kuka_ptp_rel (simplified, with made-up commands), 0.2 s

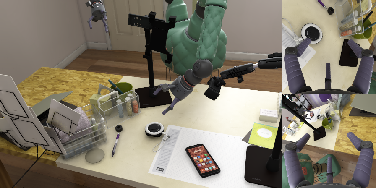R joints 13 16 23 95 53 57 51, 545 -104 297, 20 86 -48, 98 -21 3, 102. L joints 53 30 12 87 44 46 124, 489 519 118, 53 -40 -75, 36 -69 63, 102. Torso joints 216. Camera 913 1380 819, -30 -78 -55, -91 41 -9

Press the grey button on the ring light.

R: PTP_REL {A1 0.02, A2 -0.06, A3 0.01, A4 0.05, A5 0.01, A6 0.01, A7 -0.04}
L: PTP_REL {A1 -2.19, A2 8.03, A3 -2.80, A4 -8.37, A5 -3.77, A6 3.17, A7 12.18}
